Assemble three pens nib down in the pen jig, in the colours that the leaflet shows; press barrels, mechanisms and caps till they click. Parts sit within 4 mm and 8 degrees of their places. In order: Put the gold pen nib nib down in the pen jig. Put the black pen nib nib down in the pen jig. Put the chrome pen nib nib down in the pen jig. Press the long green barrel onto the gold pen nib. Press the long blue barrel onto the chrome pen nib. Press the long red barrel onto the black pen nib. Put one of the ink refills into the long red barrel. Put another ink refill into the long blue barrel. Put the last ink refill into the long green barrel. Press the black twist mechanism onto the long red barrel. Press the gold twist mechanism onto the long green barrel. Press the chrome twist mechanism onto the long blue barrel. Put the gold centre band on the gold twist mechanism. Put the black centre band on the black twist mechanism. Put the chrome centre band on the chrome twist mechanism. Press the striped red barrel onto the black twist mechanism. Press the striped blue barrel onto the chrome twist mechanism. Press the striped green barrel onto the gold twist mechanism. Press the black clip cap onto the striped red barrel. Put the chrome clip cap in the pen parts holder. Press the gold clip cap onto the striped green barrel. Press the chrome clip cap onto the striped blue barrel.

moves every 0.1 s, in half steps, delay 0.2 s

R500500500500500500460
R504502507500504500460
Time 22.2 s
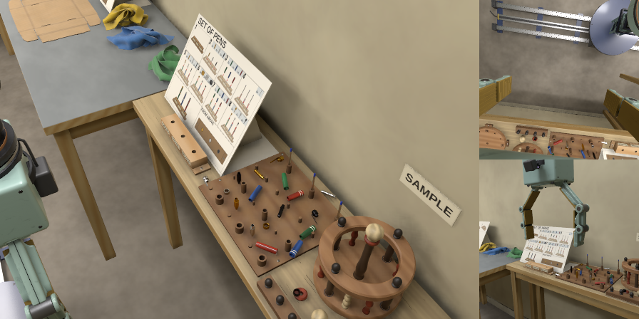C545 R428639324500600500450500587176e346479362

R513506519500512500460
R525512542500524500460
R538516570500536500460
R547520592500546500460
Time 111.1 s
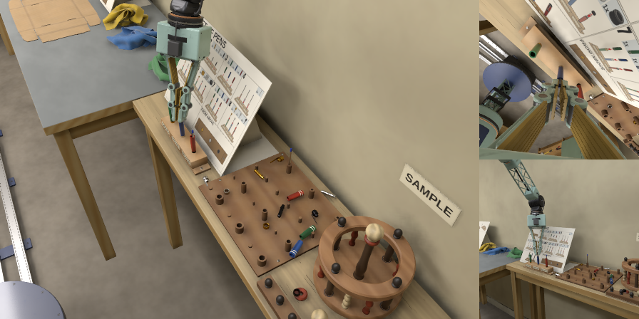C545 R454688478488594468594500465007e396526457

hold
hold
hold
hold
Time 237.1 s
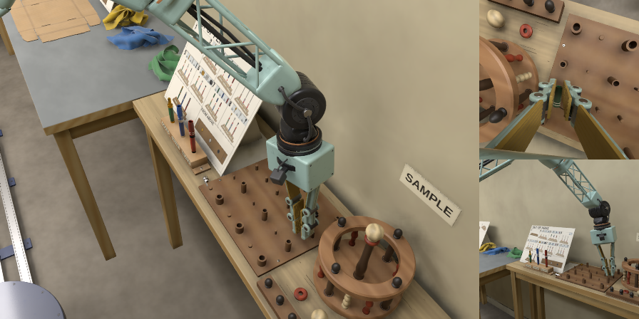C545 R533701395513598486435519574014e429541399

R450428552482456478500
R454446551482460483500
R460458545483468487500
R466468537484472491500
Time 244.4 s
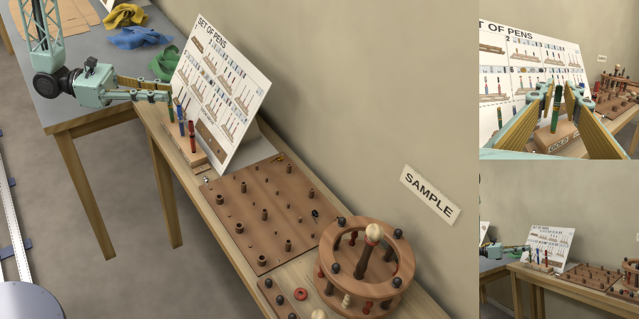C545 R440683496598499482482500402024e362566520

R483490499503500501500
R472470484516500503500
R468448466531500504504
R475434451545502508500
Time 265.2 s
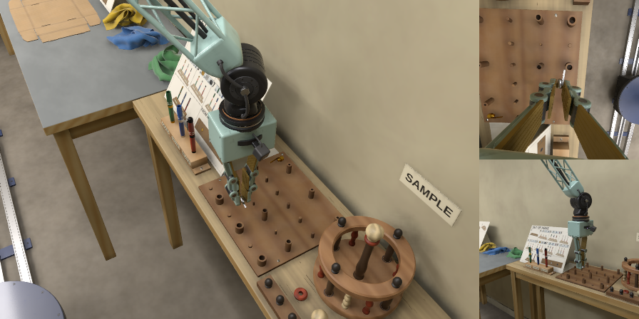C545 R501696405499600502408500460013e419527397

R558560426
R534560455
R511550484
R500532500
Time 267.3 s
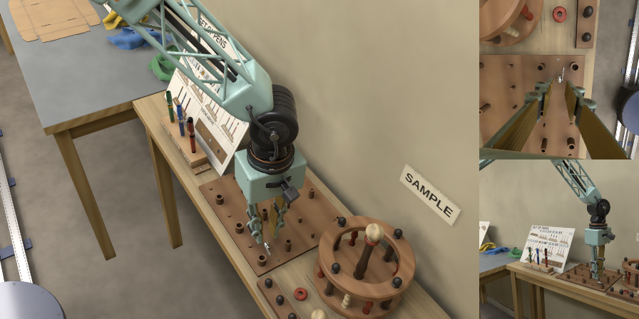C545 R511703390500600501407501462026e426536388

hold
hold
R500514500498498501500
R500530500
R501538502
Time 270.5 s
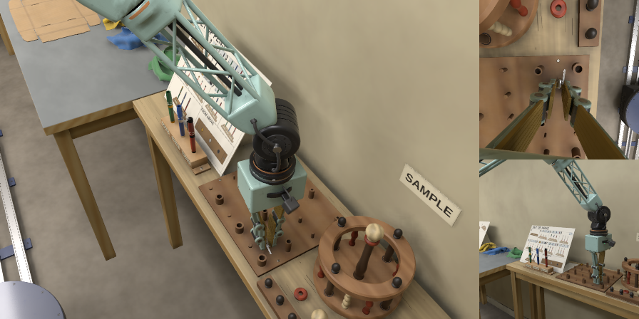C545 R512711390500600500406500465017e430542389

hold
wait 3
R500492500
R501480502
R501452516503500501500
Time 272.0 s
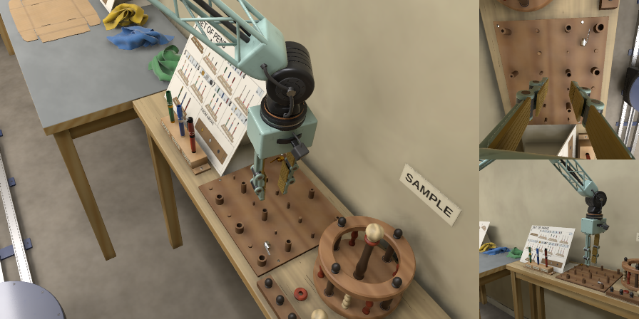C545 R516692421496599511406500466046e427538403

R519532627518502504500
R515538609518502503500
R512536587516502503500
R509530558513502502500
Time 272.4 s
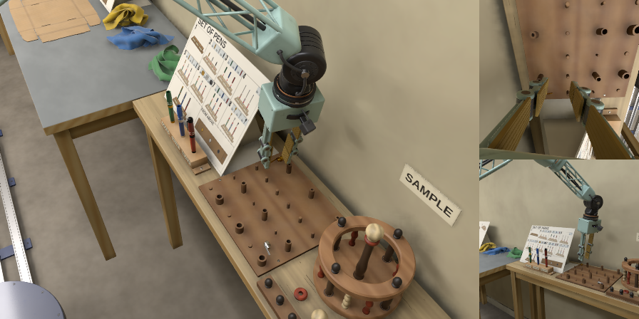C545 R521696448492598520406499467046e432549414

R505522534
R501510516
R501506504504500499500
hold
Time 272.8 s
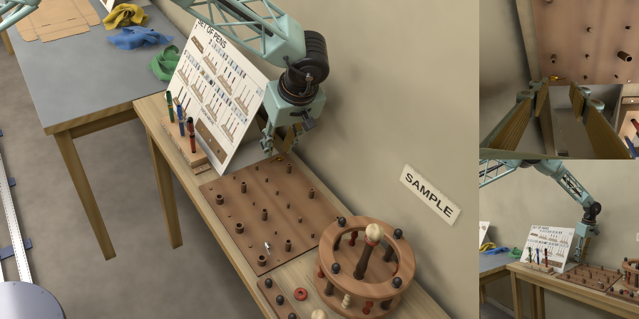C545 R522701459490596525406499467046e435554417

hold
R501516502
R499530503
R497538505
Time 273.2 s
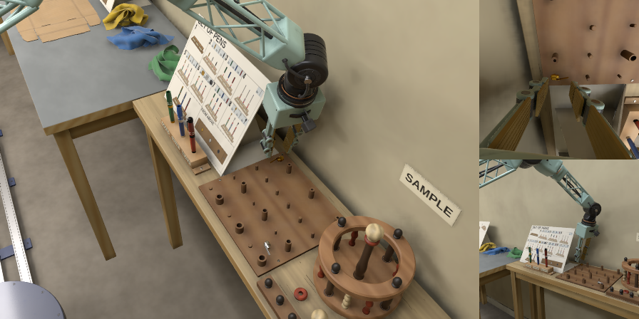C545 R522702459490596526406500467046e435555416

R497532503
R499522503
R501514502
hold
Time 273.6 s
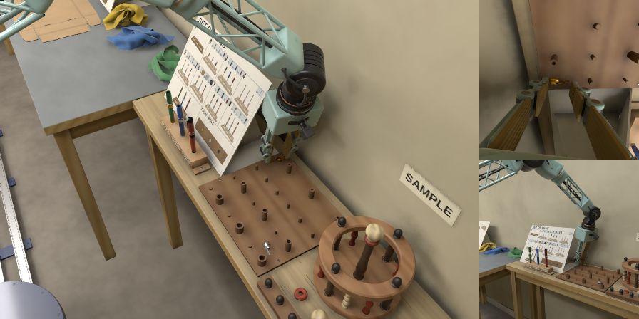C545 R522709459490596527406499467046e437559417

R500502500
hold
R500500500500500500460
R500500500501500502460
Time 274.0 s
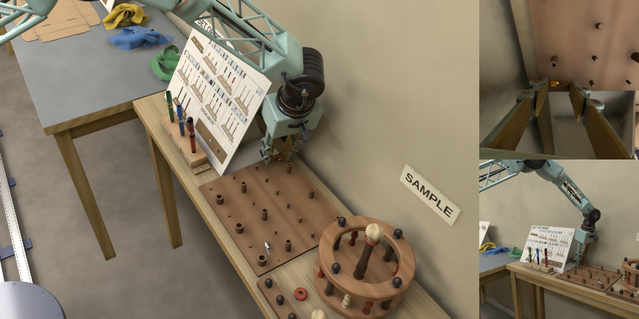C545 R522710460490596527406500467046e437559417

R500500500501500502460
R500502500500500500460
R500502500500500500490
R500502500500500500490
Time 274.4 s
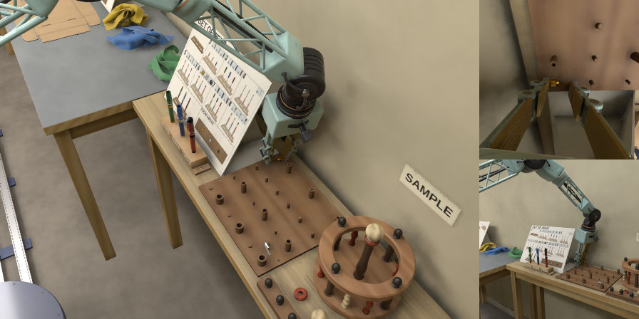C545 R522710460490596527406499467041e437560417

R500502500500500500490
hold
hold
hold
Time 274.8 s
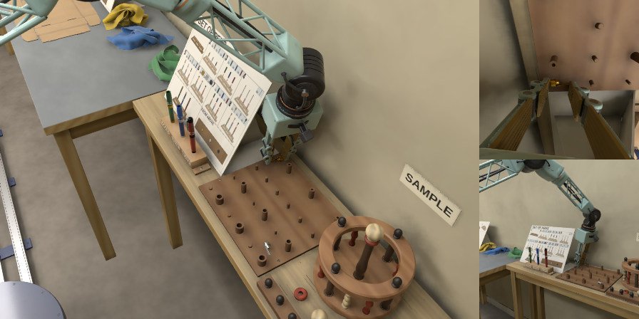C545 R522710460490596527406499467041e437559417

hold
R500494500
R500482500
R500464500
R500450494498504501500
R497444465493526504500
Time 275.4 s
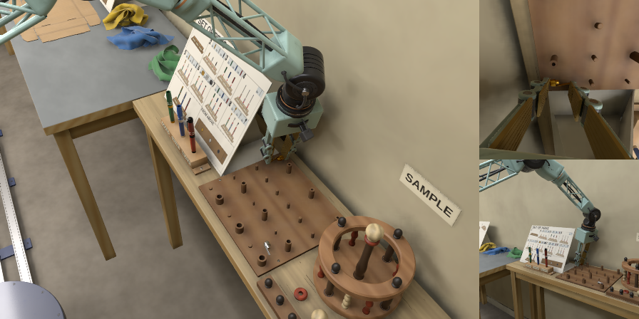C545 R522708460490596527406499467041e436557417

R495448434488550508500
R499458427485564507500
R505470433482570508500
R507480445481570506500
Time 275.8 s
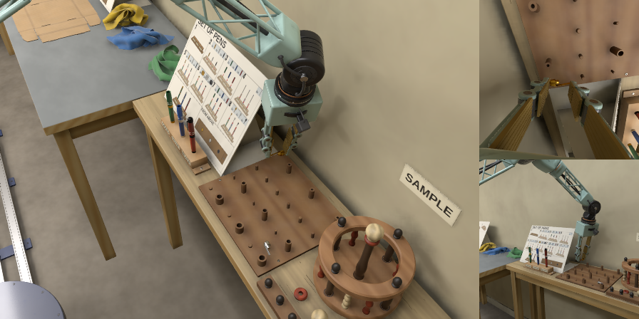C545 R521697451494597524400496492041e431546412

R512484454482568504500
R513488464484568503500
R517492469485570501500
R518494473487570498500
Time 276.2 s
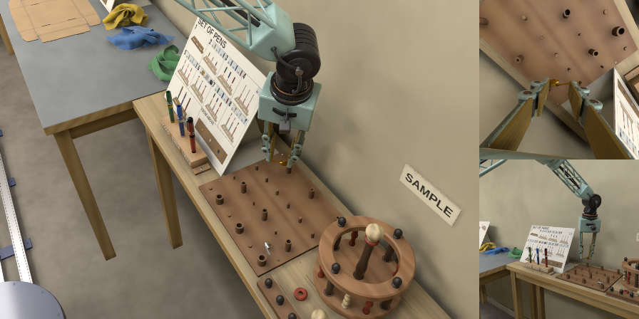C545 R523692439500599515410493543041e428541410

R518498477488568496500
R519502481490566495500
R518504484490566495500
R518508485491566492500
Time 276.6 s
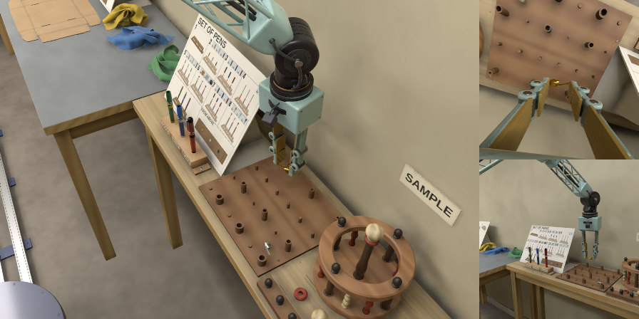C545 R526691433506600506443498582041e426539411

R517512488492564490500
R516514492494562489500
R515514495496562487500
R513520496496562487500
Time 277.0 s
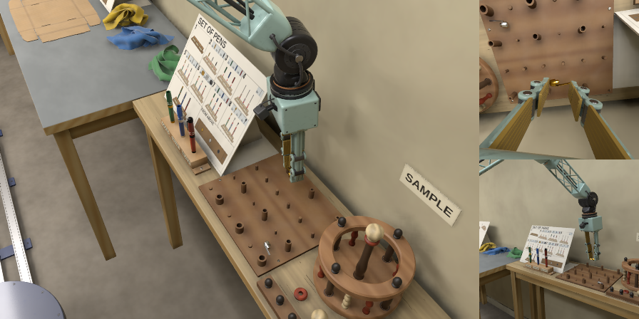C545 R530693430512599497488504599041e427540414

R511522496497560486500
R512526498497558486500
R509532501499556484500
R503538503499556484500
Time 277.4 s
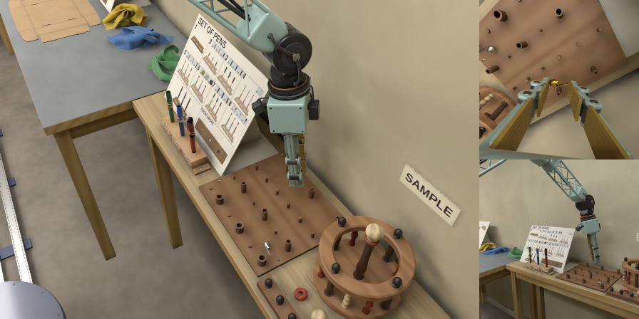C545 R533697429517598489534504594041e427543418

R501544504499544485500
R501544502499522492500
R500538500
R498528501
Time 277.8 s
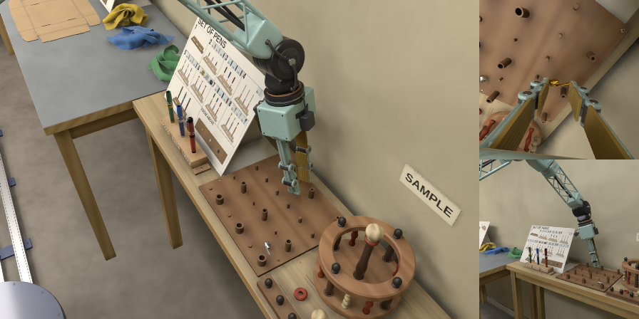C545 R534705429521596482564500576041e429548422

R498514501500500500510
R500504500500500500508
hold
hold
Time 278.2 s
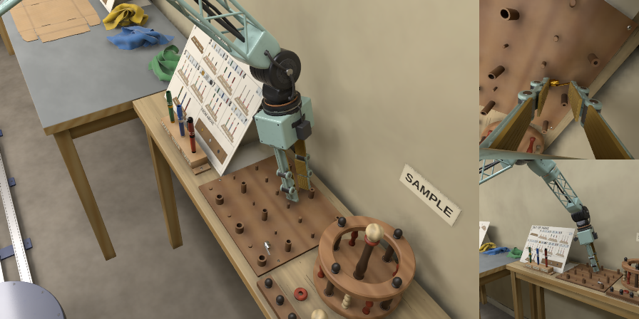C545 R534710429522596482565500576041e431550423

hold
hold
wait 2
R500492500
R498482501502502499500
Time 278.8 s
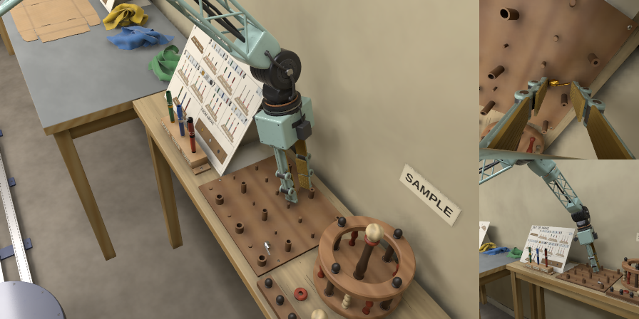C545 R534710429522596482565500576049e431550423

R496460501513510496500
R494448500525520492468
R490452495535526492500
R492466494540530495500
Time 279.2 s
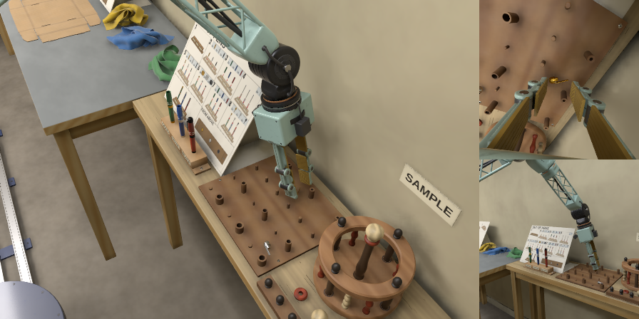C545 R533703429524596488570491571049e427543419

R495478491541530497500
R495484491539528498500
R497492491538524500500
R497496491536522501500
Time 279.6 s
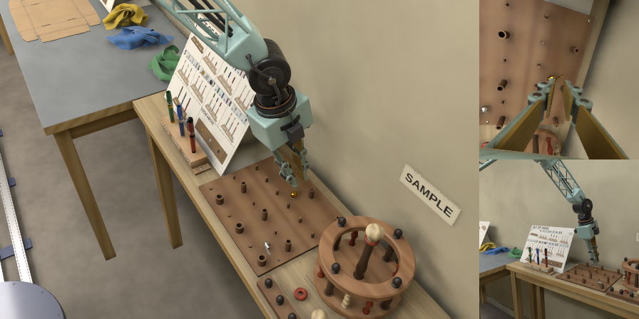C545 R531698428528596508583472549017e424535408

R497498491537522503500
R497500491537522504500
R497502491538522506500
R496506489542524507500
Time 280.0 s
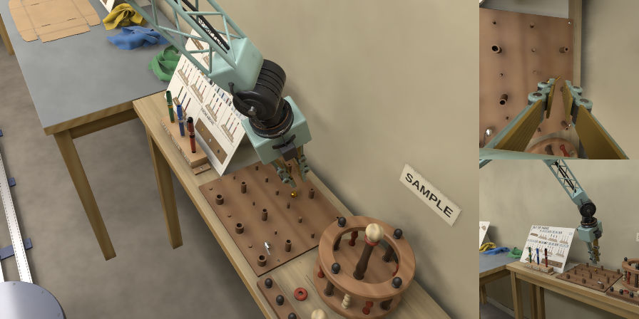C545 R530697426530592526589463526017e424534398

R496508489547528510500
R496512487553530514500
R496514487559532520500
R497514484562530522500
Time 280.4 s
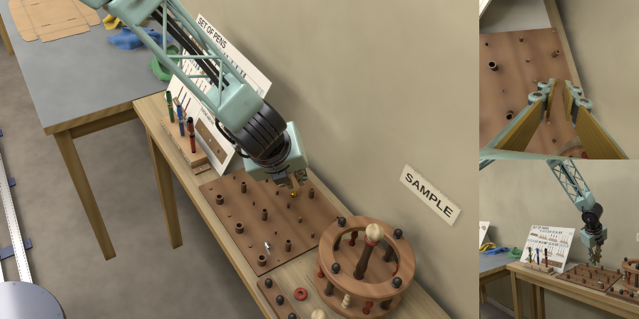C545 R529699424531583547594467496017e427538386

R497514486555524520500
R499512490544516517500
R498508494531510511500
R499506496519506506500
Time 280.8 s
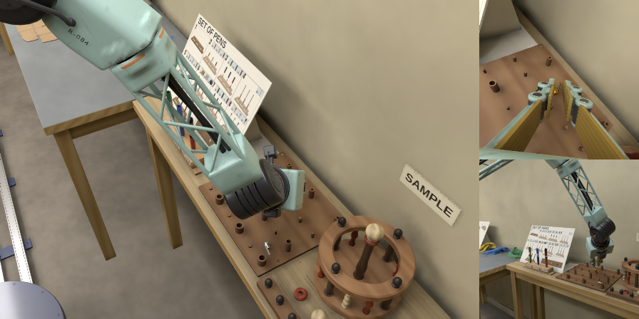C545 R529701422531567568594487469017e434549372

hold
R500502500
hold
hold
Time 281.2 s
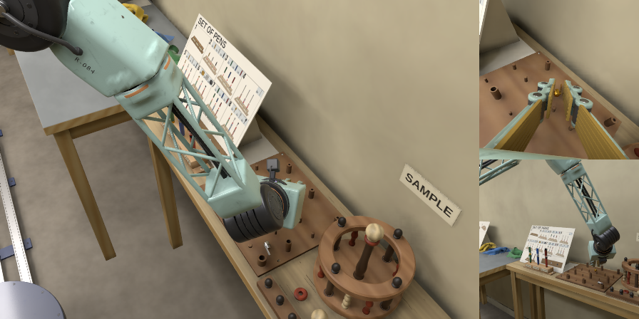C545 R528702421531562572594493466017e435552369

R501510504
R503520509
R504528513
R506526513
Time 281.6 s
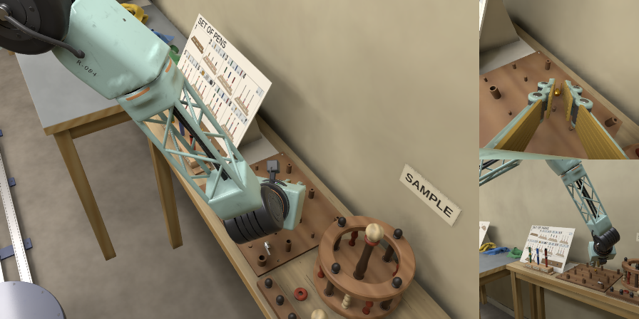C545 R529704422531562572594493466017e437554369

R506526511
R503522509
R503514508
R501508504500500500500
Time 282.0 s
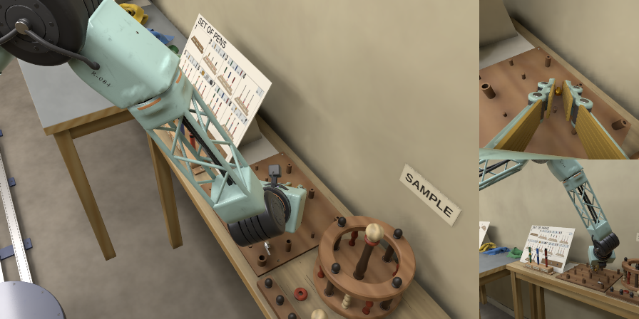C545 R530710425531562573594493466017e439559371

R501504502
hold
hold
R500502500500500500483
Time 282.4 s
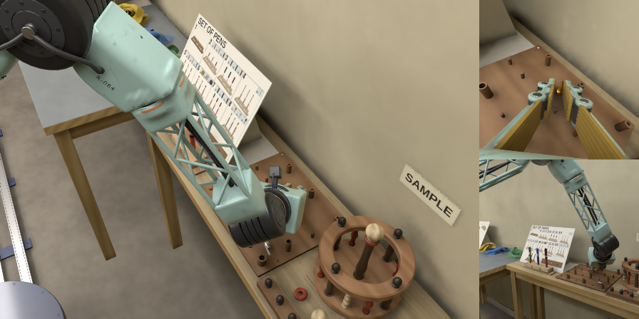C545 R530710425531561573594493466017e440560371

hold
hold
hold
hold
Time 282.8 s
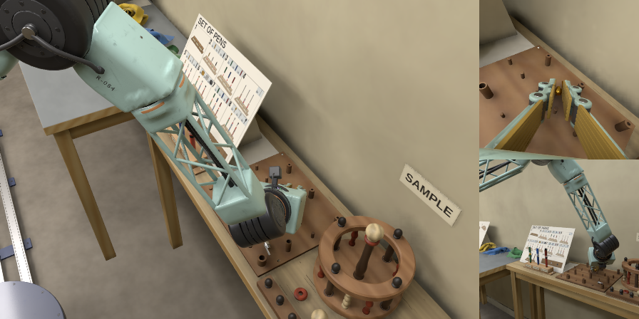C545 R530710425531561573594493466014e440560371

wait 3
R500492500
R500482500
R500462500
R496446501499496496500
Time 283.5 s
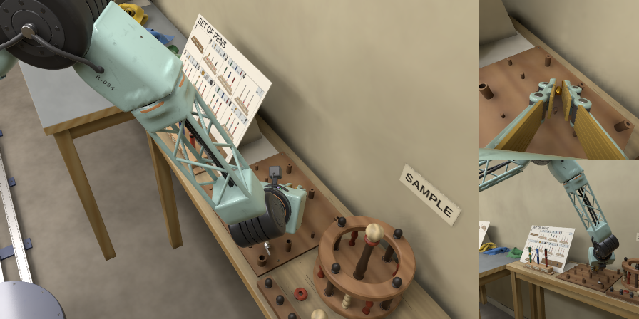C545 R530709425531561573594493466014e439559371

R475426506492476484500
R451414512487456468500
R435414520486440458500
R431422527485432456500
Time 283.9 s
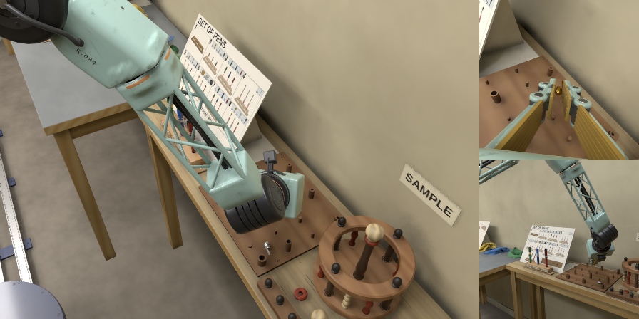C545 R525694426528562574596479481014e432547372

R432434535487426454500
R433440539489426453500
R436450542492428452500
R435456547495426453500
